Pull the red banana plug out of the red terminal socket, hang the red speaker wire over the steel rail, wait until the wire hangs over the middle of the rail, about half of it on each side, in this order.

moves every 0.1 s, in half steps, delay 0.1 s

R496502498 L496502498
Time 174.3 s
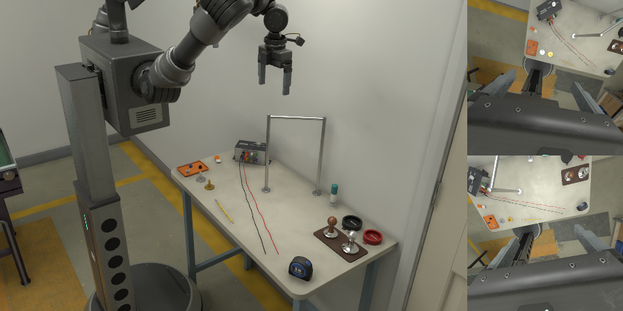C529 R532614567500600500557500418110e493540513 L476597646500600500556500417110e402519665

B500500497
B499500490
L496502498 B498500479
B497500467
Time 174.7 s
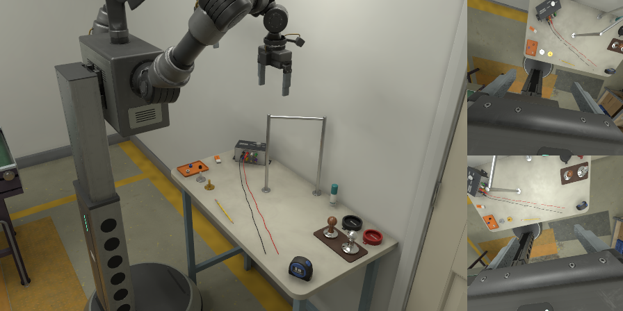C529 R531614564500600500554500416110e490540510 L477597644500600500554500416110e404519665

R495500493 B496500457
L497500492 B494500448
R495502493 B493500440
B493500432
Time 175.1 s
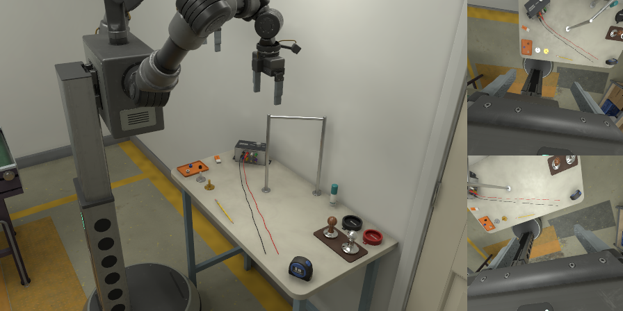C529 R522614542500600500542500409110e474540495 L480597629500600500541500409110e411519661

R493500496 B493500427
B492500423
L496502498 B491500418
B491500417
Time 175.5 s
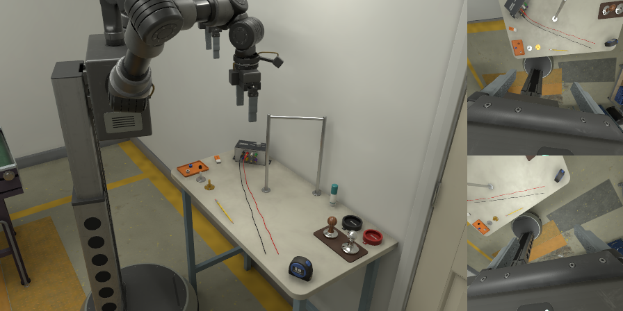C529 R504614513500600500521500402110e446540477 L482597607500600500520500402110e421519653

B492500416
B492500418
B492500421
B492500424
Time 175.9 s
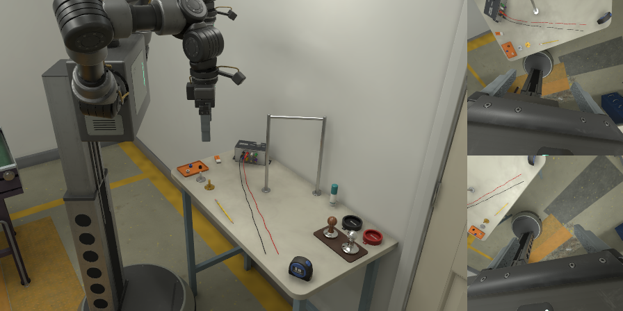C529 R477614487500600500498500400110e414540466 L478597584500600500497500400110e430519643

B491500426
B492500433
B494500444
B495500454
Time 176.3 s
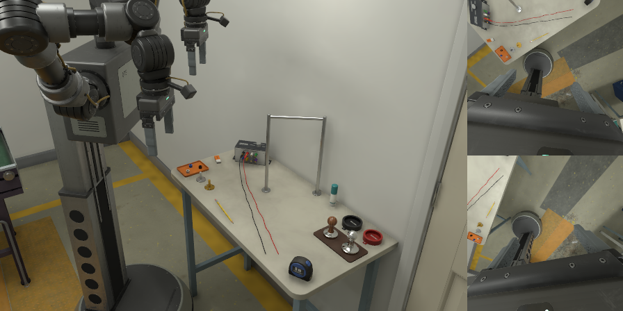C529 R451614471500600500478500402110e385540463 L470597566500600500478500402110e435519633

L500502504 B497500465
R505502504 B498500475
R505502504 B499500487
R503502504 L500502504
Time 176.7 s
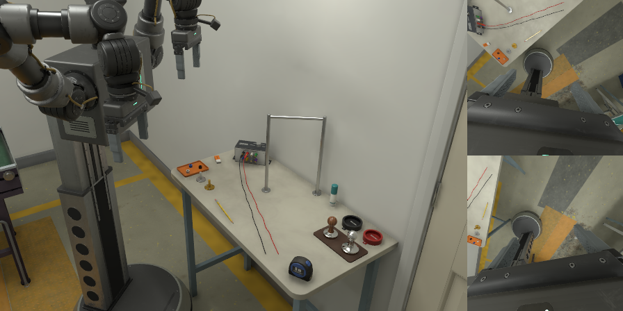C529 R440614466500600500470500404110e373540463 L467597559500600500470500405110e437519629

R498500504
hold
hold
hold
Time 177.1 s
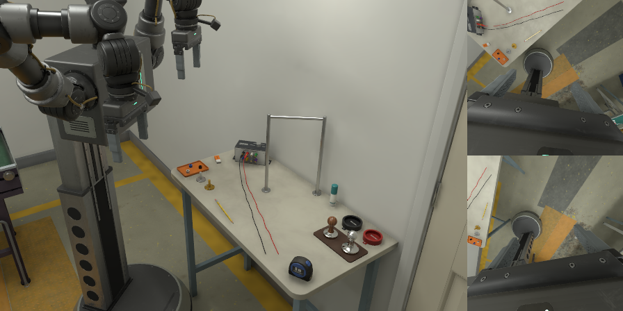C529 R441614467500600500471500404110e374540463 L467597560500600500470500405110e437519629

hold
L496518518501494503460
L498534537502488505460e544510510
L501552556505482507460e566514521
L508562566506478510460e582522524
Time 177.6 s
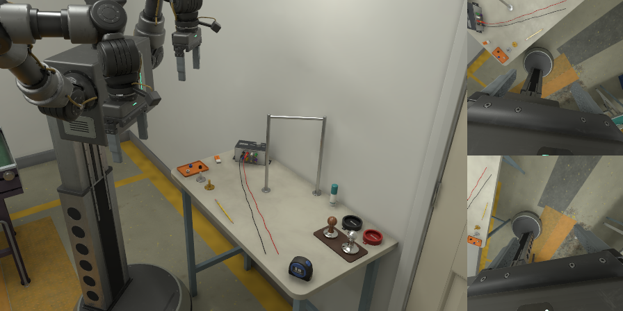C529 R441614466500600500471500404110e374540463 L467601564498600501475500403096e442519633

R498502504 L518574573508474511461e594530526
L530582575508472511500
L535586575510470512500
L534586577510470512500e597550525
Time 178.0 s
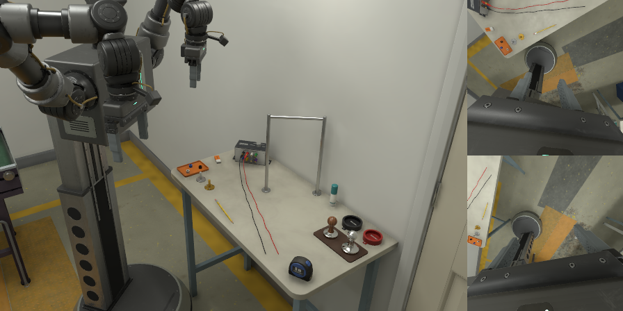C529 R441614467500600500471500404110e374540463 L471615578490599505492504400050e457524640

L531586577510470512500
L530586579508472511500
L532586580509470509500e583560531
L532586580509470509500e590574539
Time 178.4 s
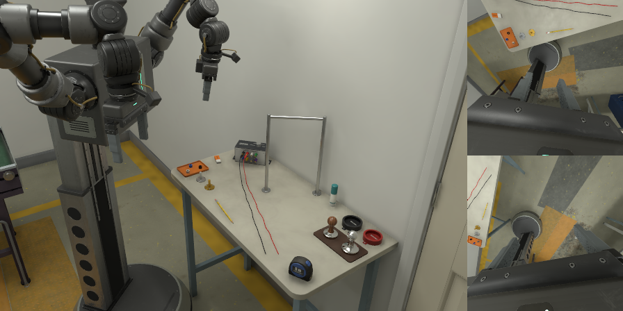C529 R441614466500600500471500404110e374540463 L478631592481598508511510401050e473534648

L531586577509470509500e594586546
L531586577509470509500e589596550
L529586577507470508500e580598555
L529586577508470506500e572604557
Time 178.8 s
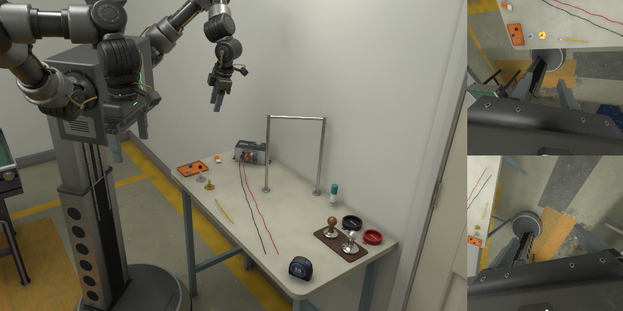C529 R441614466500600500471500404110e374540463 L484648607473596509530517406050e489550661

L529584577508470506500e561606557
L529586578508468506500e551608560
L527586578508468506500e540606560
L528588576508468506500e530596552
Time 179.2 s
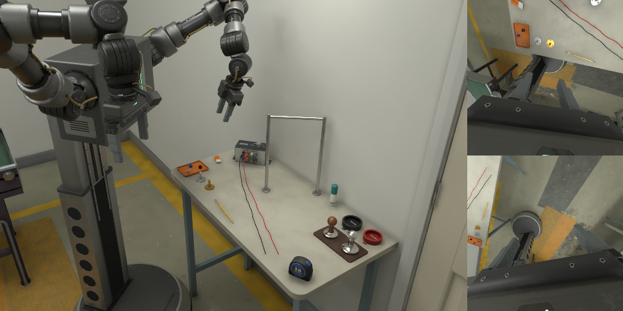C529 R441614467500600500471500404110e374540463 L490664622466594507547523415050e498570675

L529586574508470506500e521586544
L530586575509470504500e515586543
L531586573509468504500e511584537
L531588573509468504500
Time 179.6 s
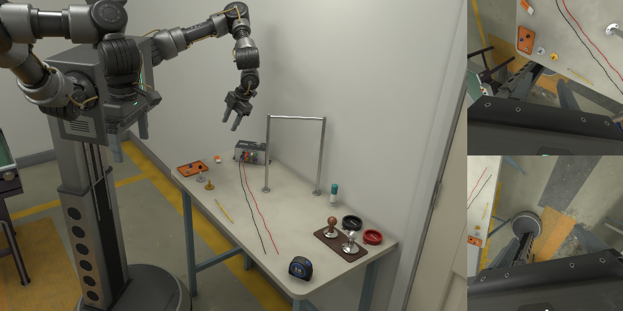C529 R441614467500600500471500404110e374540463 L496681637461592504562530428050e500586686

L533590569512468503500
L536592569513470504500e512574499
L536592562518472504500e517580484
L536596560520472505500
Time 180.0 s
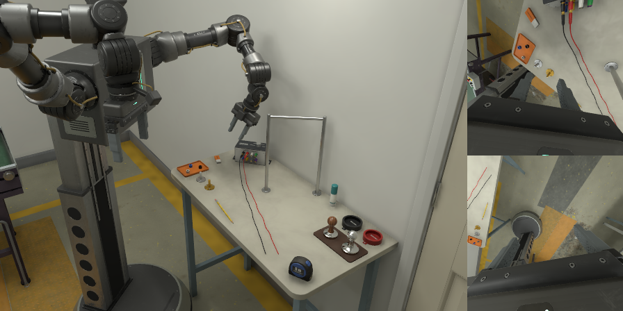C529 R441614467500600500471500404110e374540463 L503698650456590503575538445050e501600690

L533594556524476505500
L533590552525478503500
L528578543524482501500
L523566536522484500500
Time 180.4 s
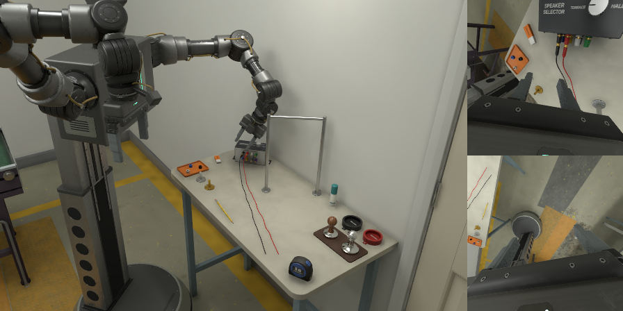C529 R441614467500600500471500404110e374540463 L510716662452587509580548465050e504613682

L515548525516490499500
L508534520512492499500
L502518510
L498508504
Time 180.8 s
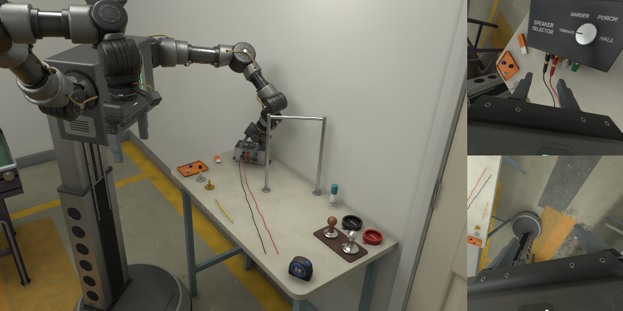C529 R441614467500600500471500404110e374540463 L513725667450586514582552476050e505620676

hold
hold
hold
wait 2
L491500500
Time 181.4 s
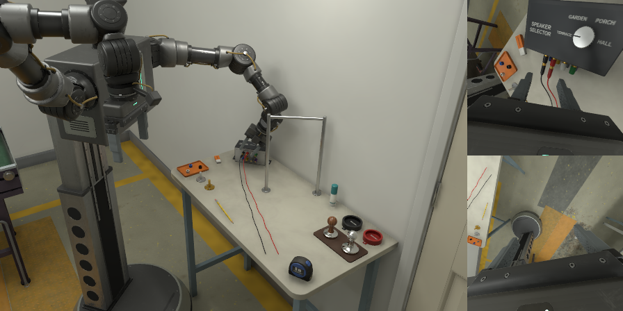C529 R441614467500600500471500404110e374540463 L514725667451586514582551476050e505620676

hold
hold
hold
L496512505502500501467
L496522507502502501500
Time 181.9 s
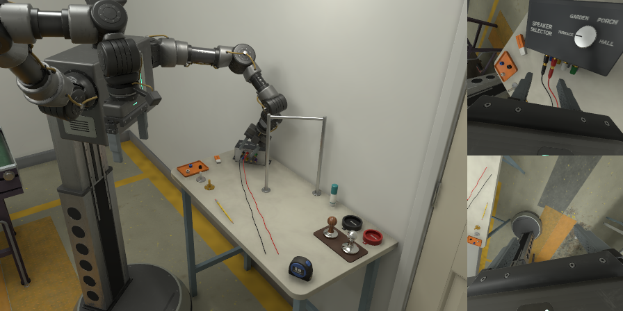C529 R441614467500600500471500404110e374540463 L513725667451586514582551476050e505620676

L493530510
L493528510
L489524508
L489516504
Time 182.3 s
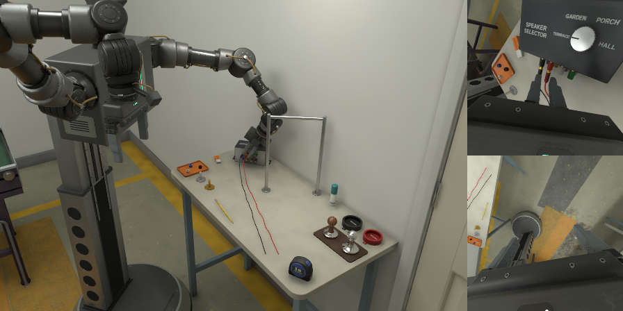C529 R441614467500600500471500404110e374540463 L513731668450585515582552475017e505624675

L490510502
L491504500
hold
hold
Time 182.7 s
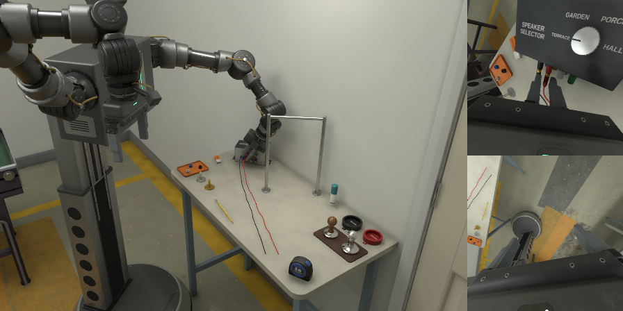C529 R441614467500600500471500404110e374540463 L512732669450585515582552475017e505625675

hold
L495500502500500500483
hold
hold
hold
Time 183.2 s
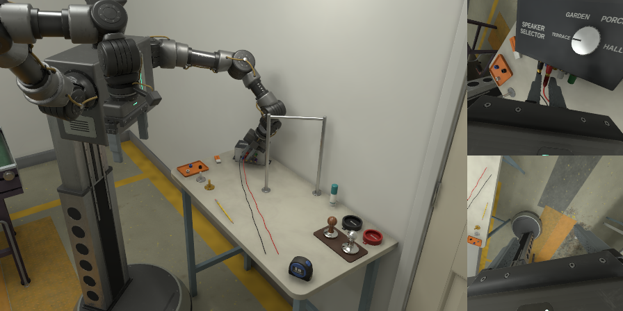C529 R441614467500600500471500404110e374540463 L513732669451586515582552475008e505625675

hold
hold
L492498498
L490498493
L487498485
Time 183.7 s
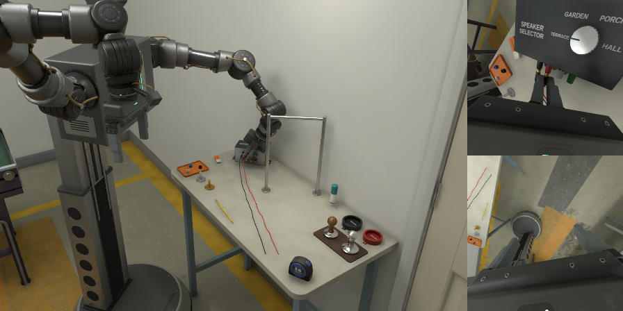C529 R441614467500600500471500404110e374540463 L513732669451586515582552475008e505625675

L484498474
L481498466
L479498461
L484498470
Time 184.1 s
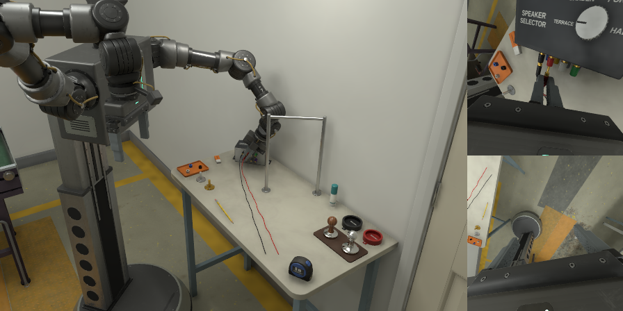C529 R441614467500600500471500404110e374540463 L511732664451586515582552475008e505625673

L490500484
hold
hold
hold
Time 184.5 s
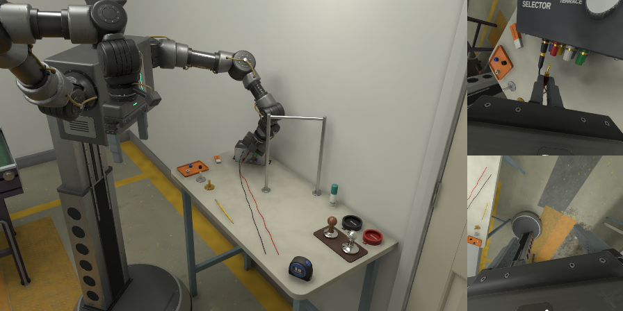C529 R441614467500600500471500404110e374540463 L510732661450585515582552475009e505625672

hold
L496480489495498496500
L497458479493498492500
L498436468488496488500
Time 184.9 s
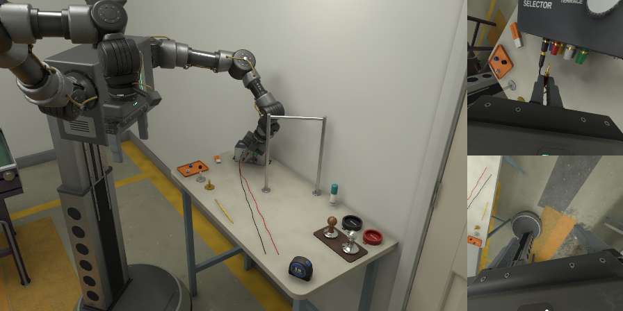C529 R441614466500600500471500404110e374540463 L510729659453587513583549475008e505622676

L496426462485496486500
L500410455480496481500
L499400451480496477500
L500392449481494475500
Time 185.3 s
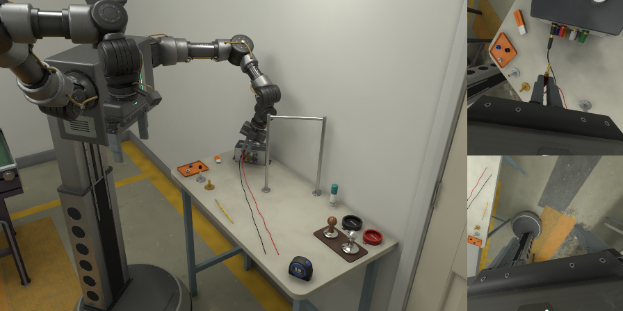C529 R441614467500600500471500404110e374540463 L511713651464593502589535472008e502609689

L502390450485494475500
L506390452487494476500
L507390454489494477500e488438516
L508390455489492477500e488438507
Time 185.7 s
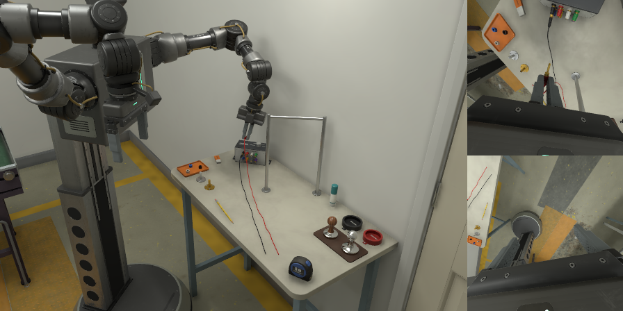C529 R441614467500600500471500404110e374540463 L513691642480598492595517474008e497597698

L510390452490492475500
L516392445490492475500
L520396441490492475500
L530404434490490475500
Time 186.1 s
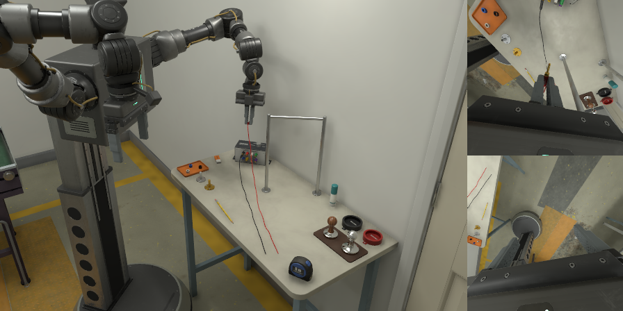C529 R441614467500600500471500404110e374540463 L516670632498599485598499478008e494586699

L537410424491490473500
L547422418491490473500
L557434414489490472500e517464433
L576446421485488471500e516476439
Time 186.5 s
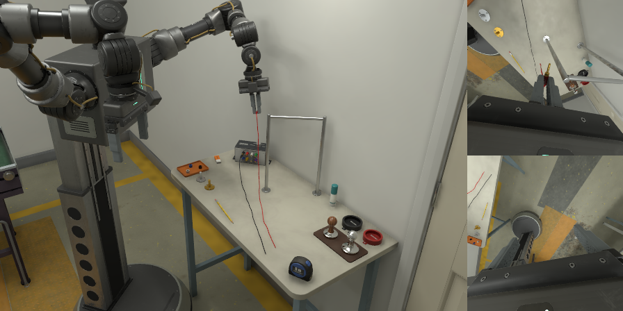C529 R441614467500600500471500404110e374540463 L526655618516596479597481486008e496577691

L591454436484488470500
L607462468484486470500
L614470500484484470500
L615482534485484472500
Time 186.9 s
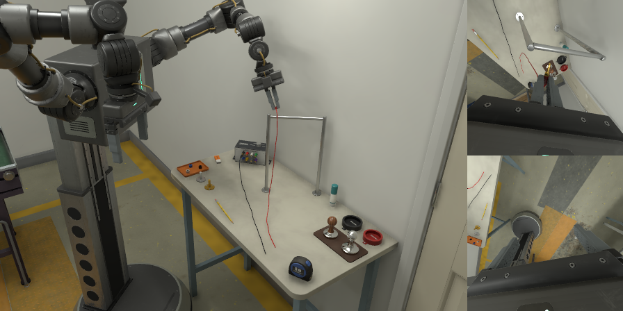C529 R441614466500600500471500404110e374540463 L545646609536589473592462497008e497576687

L607496559485484472500
L585518581485484475500
L562542592486484478500
L535566593486486482500e481568571
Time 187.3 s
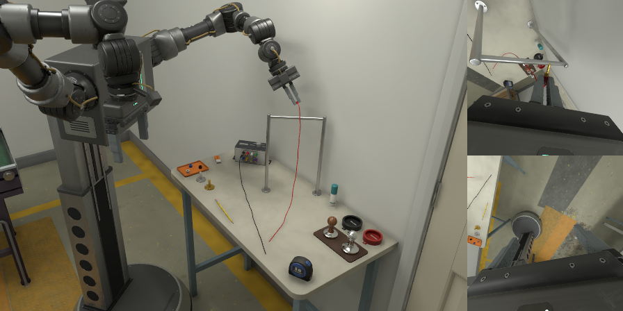C529 R441614467500600500471500404110e374540463 L563648622552579469585448510008e495584698

L513582587487488485500
L497594570486488487500
L488606556488490488500
L489612537488490492500
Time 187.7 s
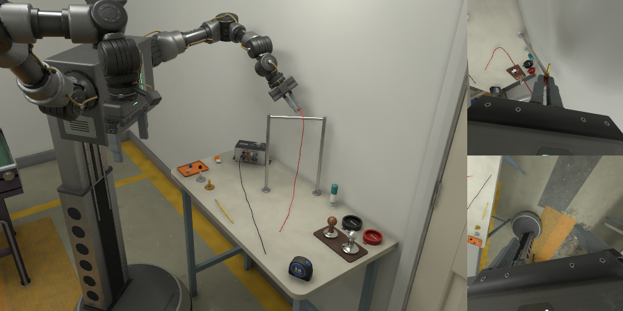C529 R441614467500600500471500404110e374540463 L564665636562572467579442522008e488598712

L490616524487492494500
L495620506487494496500e511568487
L495622496487496498500e518570471
L497620483490500502500
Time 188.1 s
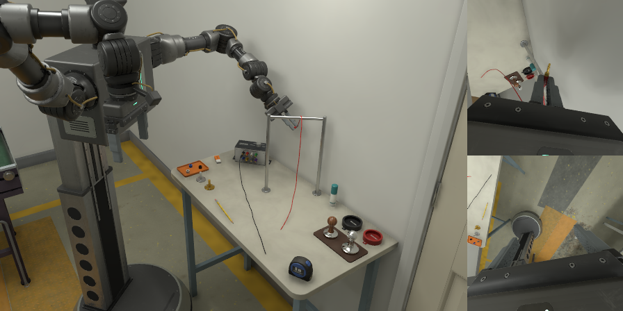C529 R441614467500600500471500404110e374540463 L564688639565567465576442530008e488611714

L497622479493502505500
L497620474495504506500
L495620473495506506500
L494608475496506507500
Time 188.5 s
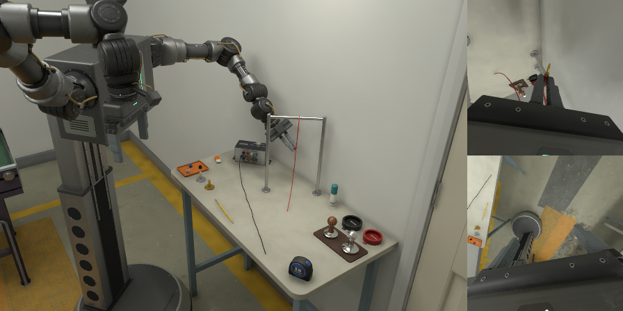C529 R441614467500600500471500404110e374540463 L564710635562568461578446531008e491624706

L493598477496506507500
L494580481497506505500
L492568485498504504500e514544449
L493550488498504504500
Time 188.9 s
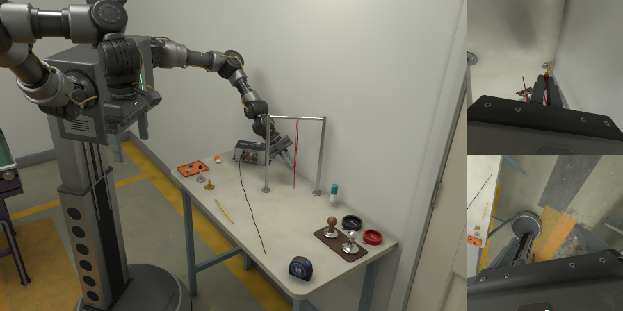C529 R441614467500600500471500404110e374540463 L563727631558570457582450529008e493634699

L494534490
L495520496
hold
L497500501
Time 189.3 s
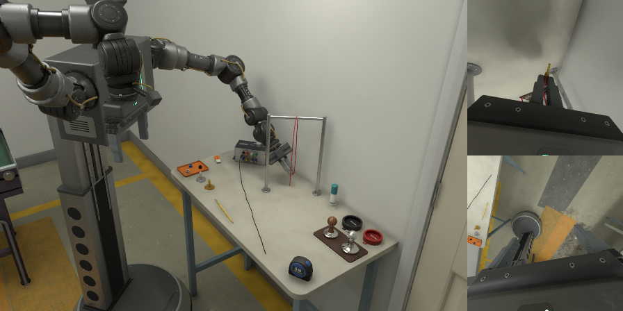C529 R441614467500600500471500404110e374540463 L563732630556570456583451528008e494637696

hold
hold
hold
hold
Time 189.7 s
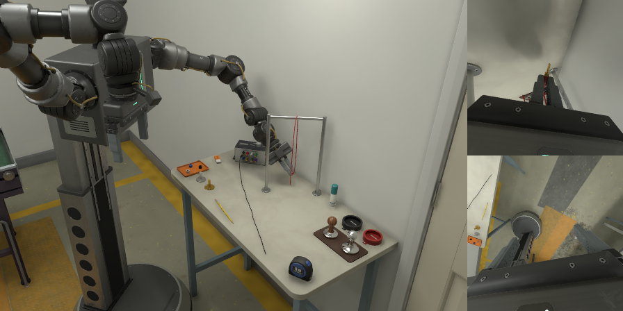C529 R441614467500600500471500404110e374540463 L563732630556570456583451528008e494637696

L498500499
hold
hold
hold
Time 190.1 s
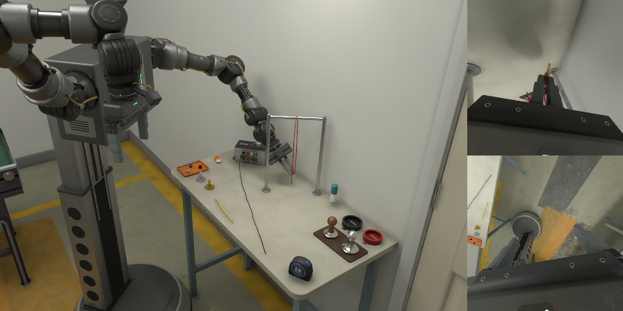C529 R441614467500600500471500404110e374540463 L563732630556570456583451528008e494637696

hold
hold
hold
hold
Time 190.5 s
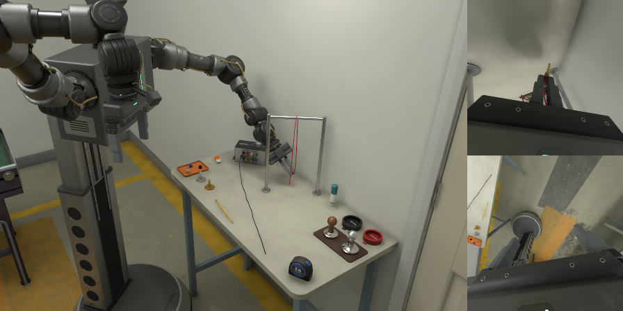C529 R441614467500600500471500404110e374540463 L563732630556570456583451528008e494637696

hold
hold
hold
hold
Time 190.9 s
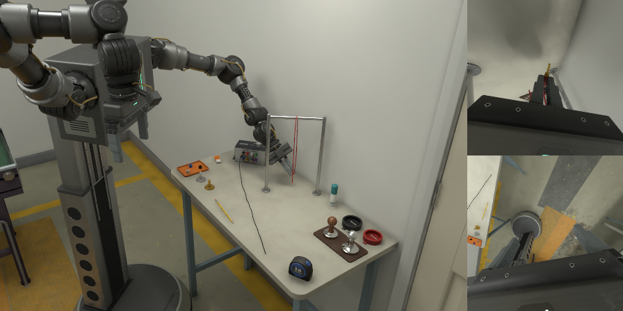C529 R441614467500600500471500404110e374540463 L563732630556570456583451528008e494637696

hold
hold
hold
L497498501500500500527
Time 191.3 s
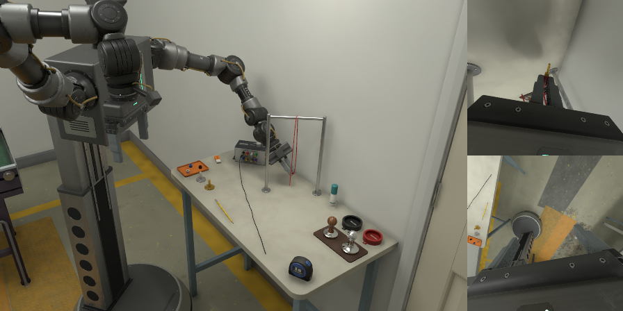C529 R441614467500600500471500404110e374540463 L563732630556570456583451528008e494637696

hold
hold
hold
hold
hold
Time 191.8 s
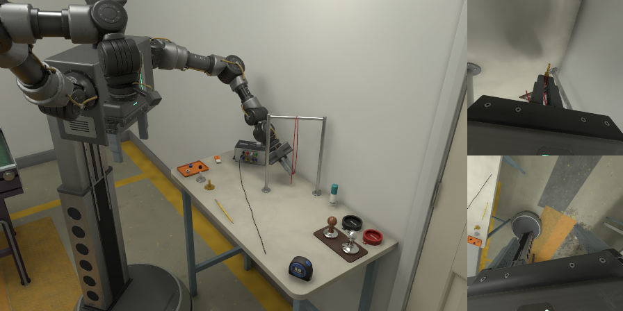C529 R441614467500600500471500404110e374540463 L563732630556570456583451528008e494637696

hold
hold
hold
hold
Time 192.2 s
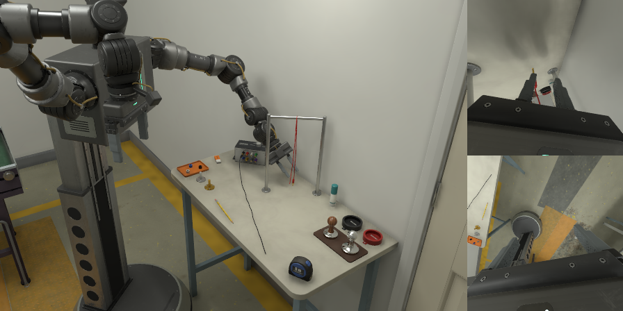C529 R441614467500600500471500404110e374540463 L563732630556570456583451528035e494637696

L491496505
L480486519
L465470536
L450458549
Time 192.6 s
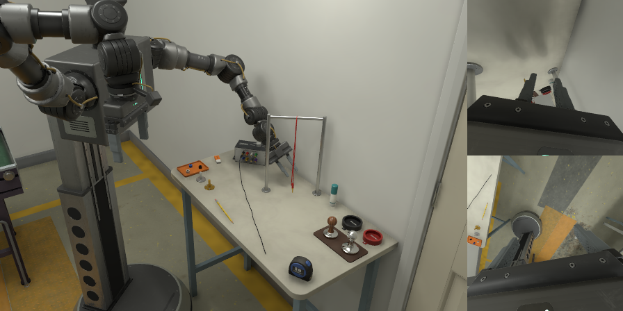C529 R441614466500600500471500404110e374540463 L561730632556570456583451528035e492635701

R495500502 L438446554
L431432555
L429424550
L432424540
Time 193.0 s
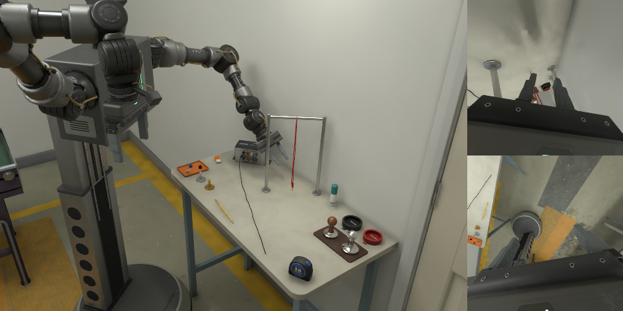C529 R441614467500600500471500404110e374540463 L550719642557570457582451529035e483626716

L441430529
L452440521
L464458514
L479478507
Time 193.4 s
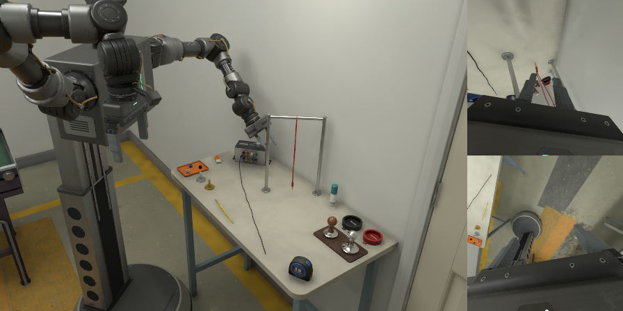C529 R441614467500600500471500404110e374540463 L539706648557570456582451529035e474619727

hold
hold
hold
L498502499
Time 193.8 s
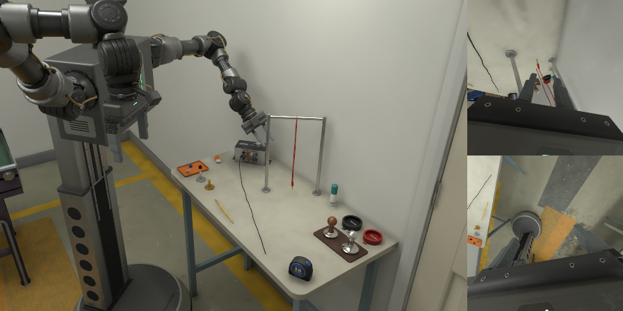C529 R441614467500600500471500404110e374540463 L538704648556570456583451528035e473618727

hold
hold
L497502501
hold
